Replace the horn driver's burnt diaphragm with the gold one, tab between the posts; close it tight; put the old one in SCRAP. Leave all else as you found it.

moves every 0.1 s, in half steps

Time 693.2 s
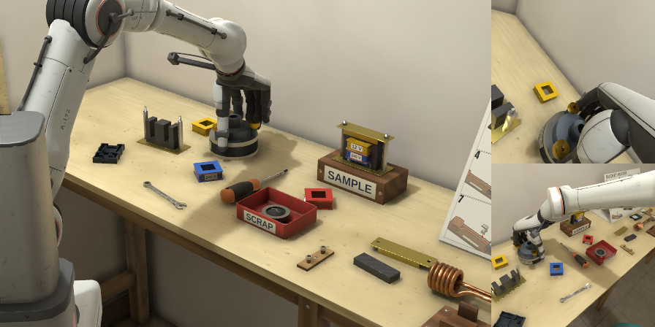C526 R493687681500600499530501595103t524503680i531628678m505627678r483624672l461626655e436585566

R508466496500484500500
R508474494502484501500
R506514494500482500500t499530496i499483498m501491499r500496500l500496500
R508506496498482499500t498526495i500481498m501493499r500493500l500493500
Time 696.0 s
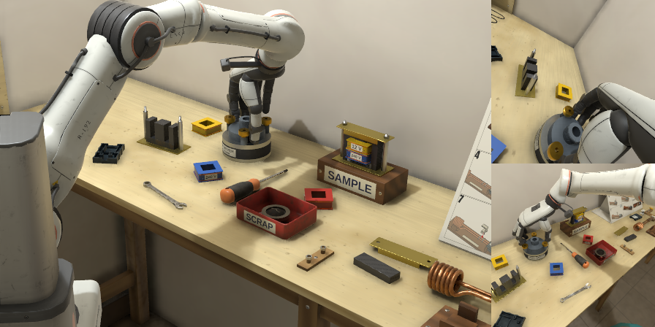C526 R501683679500600503466497594075t523516677i531613678m505611677r482605672l461607655e451596572

R500538492494498500500t499539493i498473496m501488498
R500540492t502538493
hold
hold
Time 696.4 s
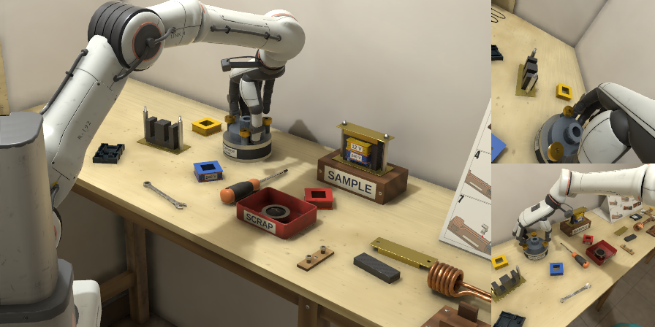C526 R501683679500600502465498594075t522516677i531613678m505611677r482605672l461607655e451596572

R500486500500500500500
hold
hold
hold
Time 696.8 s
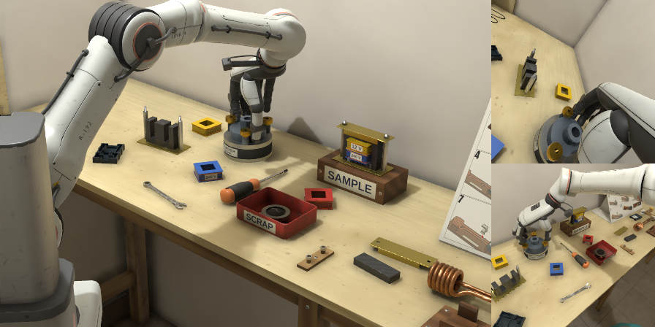C526 R502682679500600503465497594075t523515677i531612678m505610678r482605672l461607655e451596572

R499484497500500500500
hold
R497484497
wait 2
R497514495498500499500t500520498i499486498m500494499
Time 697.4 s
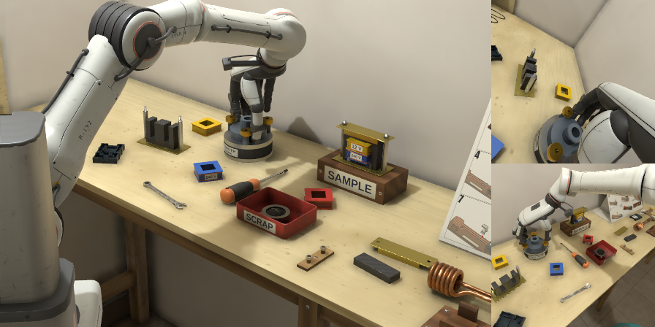C526 R502682679500600503465497594075t523515677i531612678m505611678r482605672l461607655e451596571

R496542492496500501500t501500500i501500500m500499500
R495554490493500502500t500499500i500501500m500501500r500501500l500501500
Rt501499500i500502500m501502500r500502500l500502500
R497550491t501497501i500501500m501502500r500503500l500503500
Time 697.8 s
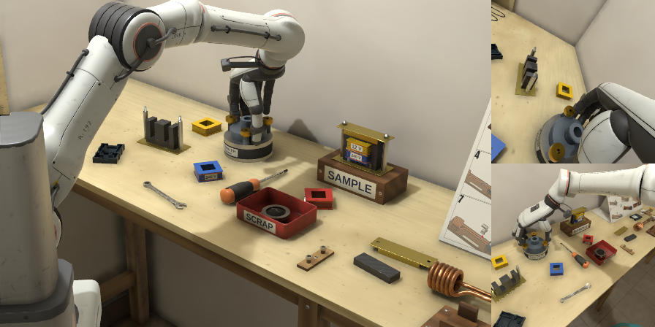C526 R501684679500600502466498594079t522513677i531614678m505613678r482606672l461609655e451597573

Rt501498500i500503501m500502500r500504500l500504500
Rt500493500i500509501m500510500r500513500l500511500
Rt500487500i499516500m500517500r500520500l500520499
Rt499480499i499525499m501520500r500523500l500522497
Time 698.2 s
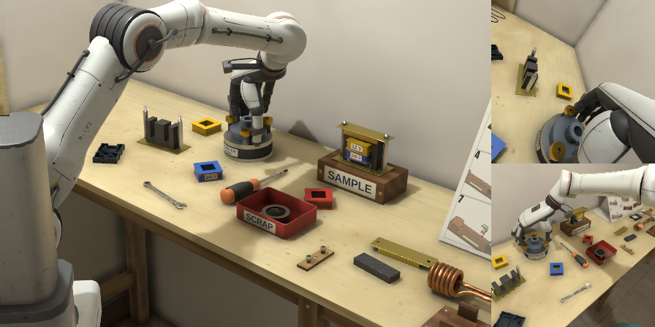C526 R501684679500600502465498594092t522513677i530626679m505627678r482623673l460627655e452597572

Rt499471498i499527498m500516500r501519500l500518494
Rt501469497i500516499m500514500r501515500l500514494
Rt502460492i500509500m500514500r500516500l500513494
Rt501486496i500503500r500512500
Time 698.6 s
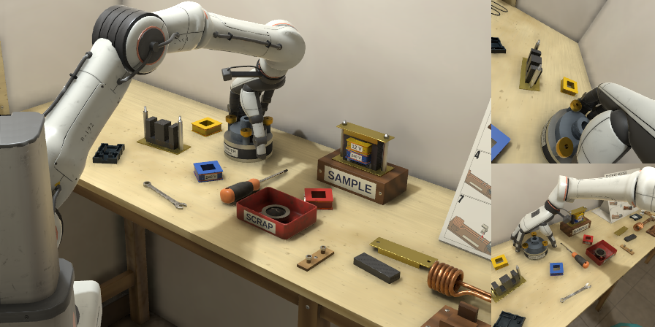C526 R502690678500600499465501594136t522477672i530648677m506646678r482646673l460645647e452598573

Rt499501501
Rt499509504
R497500497500500500500
hold
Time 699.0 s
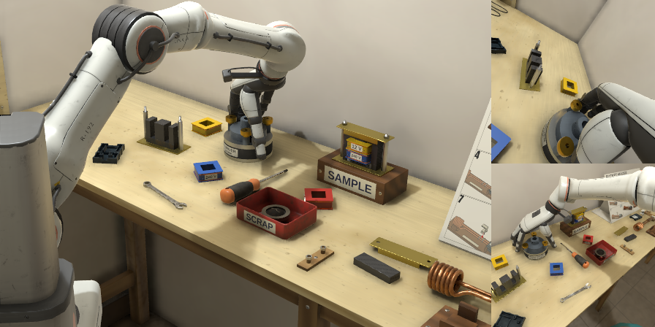C526 R501690678500600500465500594136t521483675i530649677m506649678r482649673l461645647e452598573

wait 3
R499498497
hold
hold
R499496497
R499494497
R499490497
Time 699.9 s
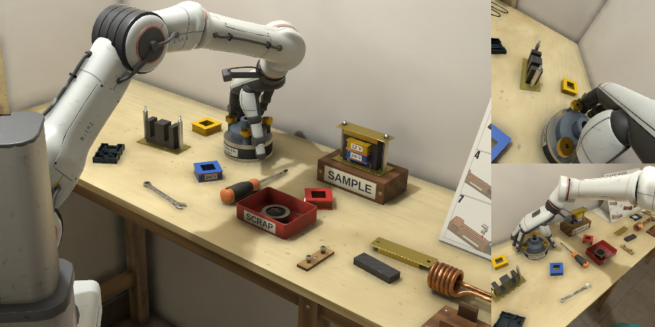C526 R501689678500600500465500594136t521484675i530649677m506649678r482649673l461645647e452598573

R499480497
R499466497
R499444497
R499424497
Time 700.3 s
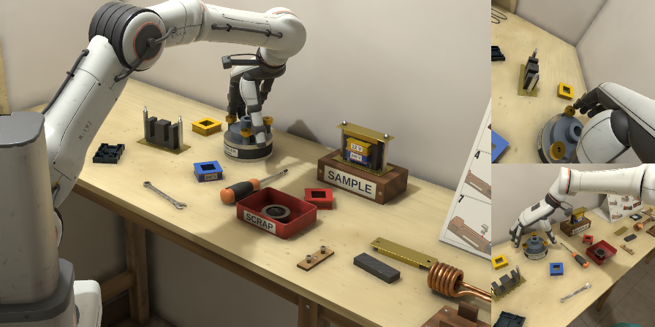C526 R501680678500600500465500594136t521484675i530648677m506649678r482649673l461645647e451596572

R495408494503500499500
R490404484506500495500
R484412470513500492500
R475434454522500490500
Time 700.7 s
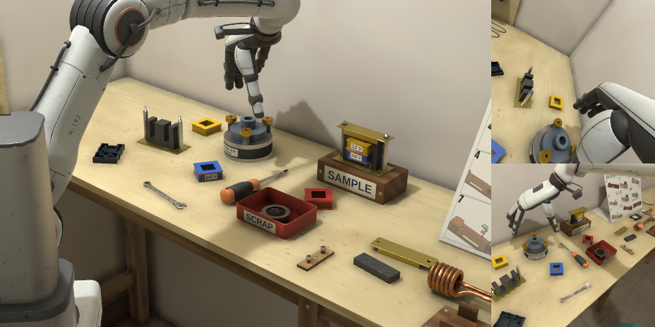C526 R499661674504600508465494594136t521484675i530649677m506649678r482649673l461645647e446588565

R471452445527500488500
R468452435528500486500
R465450430530500484500
R464448428531500482500
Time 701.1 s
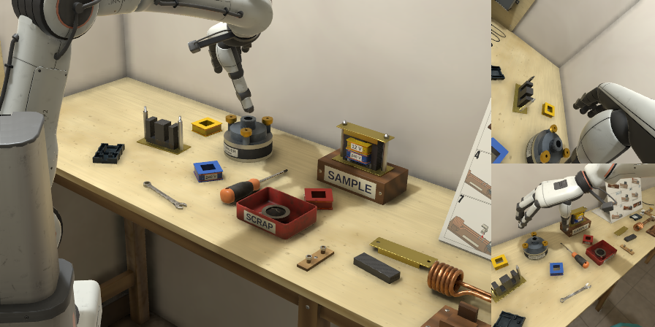C526 R493650661517594531464477590136t521484675i530648677m506649678r482649673l461645647e430575545

R463452432530500484500
R468460442525498487500
R478470457518498491500
R487484475510500495500
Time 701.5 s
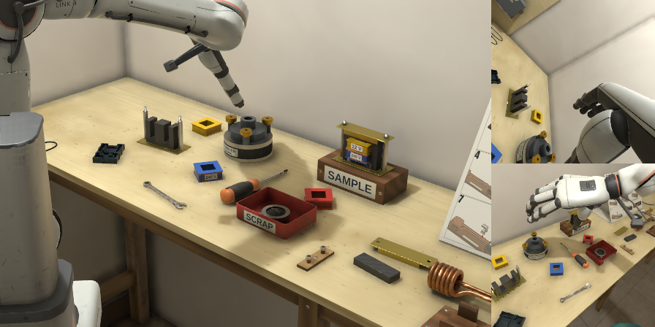C526 R487641651526584548460464585136t521484675i530648677m506649678r482649673l461645647e414570528

R493494489
hold
hold
hold
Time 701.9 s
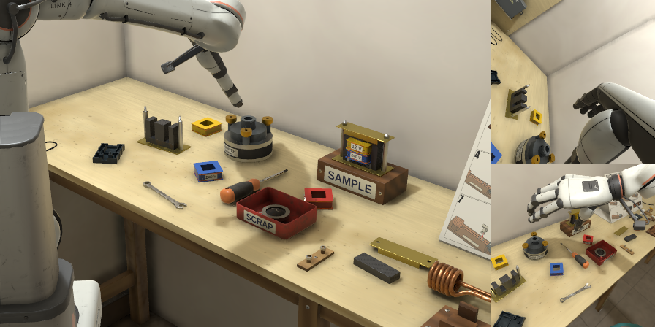C526 R487641651526584548460464584136t521484675i530648677m506649678r482649673l461645647e413570527

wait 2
R500500500
hold
R500500500
hold
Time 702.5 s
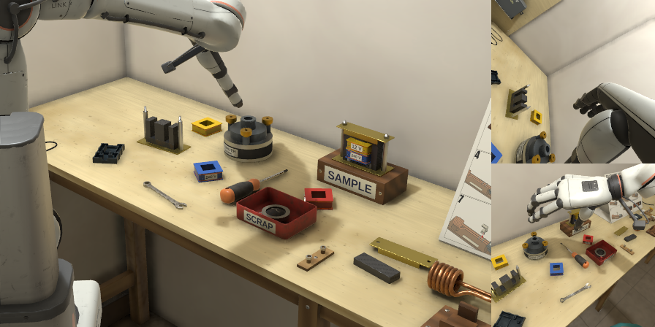C526 R487641651526584548460464584136t521484675i530648677m506649678r482649673l461645647e413570527

hold
hold
hold
hold
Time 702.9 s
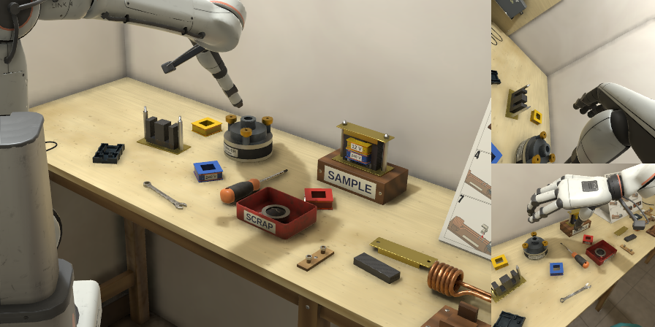C526 R487641651526584548460464584136t521484675i530648677m506649678r482649673l461645647e413570527

hold
hold
hold
hold
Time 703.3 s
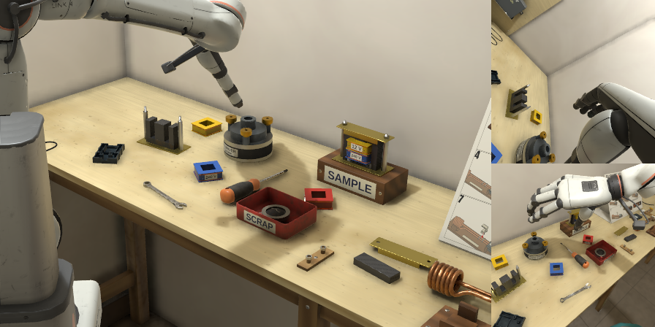C526 R487641651526584548460464585136t521484675i530648677m506649678r482649673l461645647e413570527

done
